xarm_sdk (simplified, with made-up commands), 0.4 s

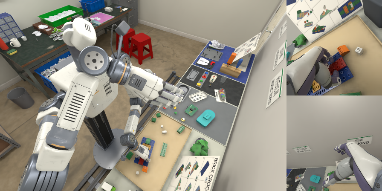R 485 6 724, 21 76 -62, 97 -24 4, 96, tips 15 -12 123, 21 106 124, 4 106 125, -13 107 122, -28 104 102. L 427 -54 15, -1 -2 -100, -97 -23 2, 16, tips 17 -25 107, 17 -67 108, 6 -45 62, -10 -43 56, -22 -42 51. Base. Camera 610 -297 1052, -37 53 -77, 82 57 0
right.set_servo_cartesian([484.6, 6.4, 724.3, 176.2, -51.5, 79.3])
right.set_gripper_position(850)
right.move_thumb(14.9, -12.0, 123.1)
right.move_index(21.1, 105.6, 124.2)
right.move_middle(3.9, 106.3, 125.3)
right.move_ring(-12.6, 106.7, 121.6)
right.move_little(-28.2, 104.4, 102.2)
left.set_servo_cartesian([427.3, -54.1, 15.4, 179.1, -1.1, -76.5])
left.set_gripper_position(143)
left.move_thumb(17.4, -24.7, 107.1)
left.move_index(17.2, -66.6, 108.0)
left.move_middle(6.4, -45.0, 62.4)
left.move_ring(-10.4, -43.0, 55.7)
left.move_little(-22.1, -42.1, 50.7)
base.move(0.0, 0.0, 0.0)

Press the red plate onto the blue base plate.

right.set_servo_cartesian([485.0, 6.4, 724.4, 176.2, -51.5, 79.3])
left.set_servo_cartesian([427.2, -54.2, 13.9, 179.1, -1.0, -76.5])
left.set_gripper_position(207)
left.move_thumb(16.2, -18.6, 106.9)
left.move_index(16.2, -71.8, 107.8)
left.move_middle(6.5, -44.6, 62.7)
left.move_ring(-10.1, -42.4, 55.9)
left.move_little(-21.5, -41.7, 51.0)
base.move(0.0, 0.1, 0.0)
